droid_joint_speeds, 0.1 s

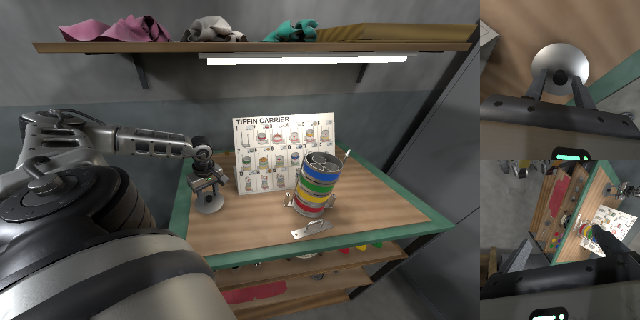R joints 143 89 -87 124 -35 103 -127, 222 -260 1267, 11 52 -85, -13 85 50, 110. L joints 91 100 -114 119 -102 71 -72, 277 442 900, 0 0 -100, -100 5 0, 46. Torso joints 463. Base. Head 49 35. Camera 98 66 1353, 54 61 -58, 75 -66 0

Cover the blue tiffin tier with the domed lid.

[0.00, 0.00, 0.00, 0.00, 0.00, 0.00, 0.00, 0.00, 0.00, -0.02, 0.00, -0.04, 0.06, 0.01, -0.04, 0.94, 0.000, 0.000, 0.000, 0.00, 0.00, 0.00]
